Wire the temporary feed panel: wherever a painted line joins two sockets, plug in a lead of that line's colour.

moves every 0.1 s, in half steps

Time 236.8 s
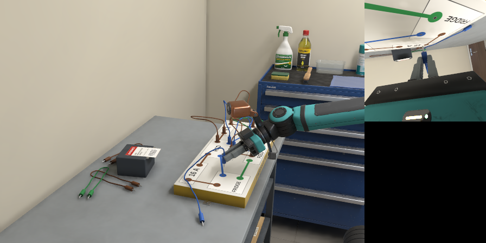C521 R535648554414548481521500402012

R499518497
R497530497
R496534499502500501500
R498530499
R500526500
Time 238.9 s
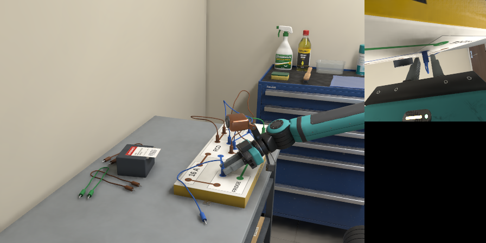C521 R534660554414548481522501402027

hold
R508492501
R516486503498502499500
R527476502499508491500
R533466502499514483500
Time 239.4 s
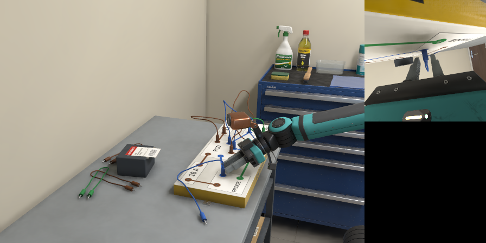C521 R535658554415549482521500402027

R531454495499520477500
R524444491499522472500
R511444480497524470500
R498444474495526469500
R488450467493530468500
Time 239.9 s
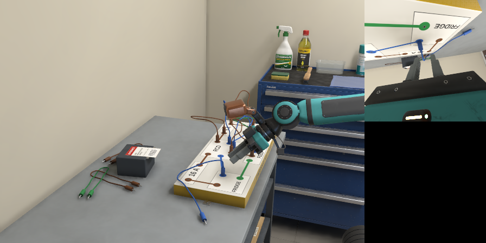C521 R540648551425566494504496400027

R480456458493534464500
R473466449492538461500
R465478438492542460500
R463486433490544459500
R460494428488548458500
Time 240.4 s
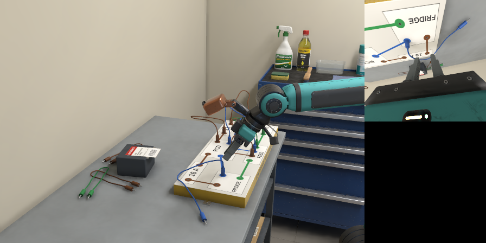C521 R534641540447584508475493403027

R461496426484550459500
R460498424481552460500
R460498422479552462500
R462500422478552463500
R464506425476550465500
